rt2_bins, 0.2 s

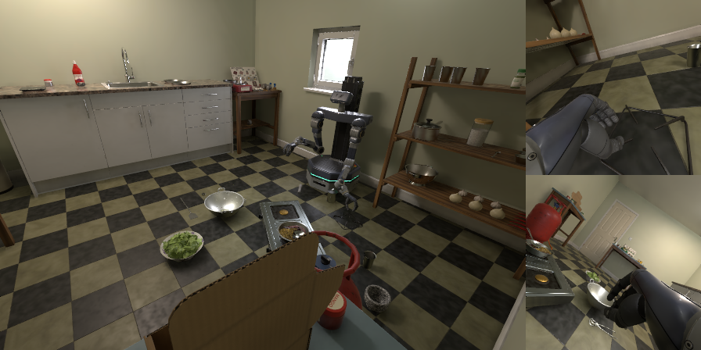R 469 -250 396, 64 6 -77, 76 7 64, 2, tips 16 33 125, 21 59 125, 5 41 129, -13 60 122, -28 62 109. L 440 426 88, 36 26 -90, 21 -96 -20, 27, tips 15 -26 124, 21 -67 125, 3 -68 126, -12 -68 121, -27 -70 109. Base. Camera 2232 1058 1241, -66 -61 -44, -69 73 3

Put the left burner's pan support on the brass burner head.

0 128 128 128 128 128 128 253 128 128 128 128 128 128 128 128 128 128 128 128 128 128 128 130 128 108 127 127 131 183 128 128 128 128 128 128 128 128 128 128 128 128 128 128 128 128 128 128
